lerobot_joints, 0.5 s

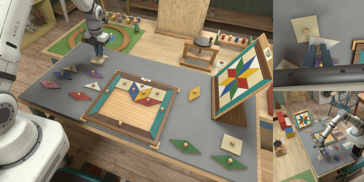R joints 0 46 94 1 40 3, 642 2 88, 1 1 -100, -6 -100 -1, 12. Torso joints 542. Camera -98 -437 680, 66 21 -72, 30 -95 1
{"j1.pos": -0.1, "j2.pos": 45.5, "j3.pos": 94.2, "j4.pos": 0.5, "j5.pos": 39.9, "j6.pos": 3.0, "grip.pos": 11, "t1.pos": 541.7}

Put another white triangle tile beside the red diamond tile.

{"j1.pos": 14.5, "j2.pos": 39.5, "j3.pos": 107.5, "j4.pos": -0.3, "j5.pos": 33.0, "j6.pos": -34.2, "grip.pos": 6, "t1.pos": 541.7}
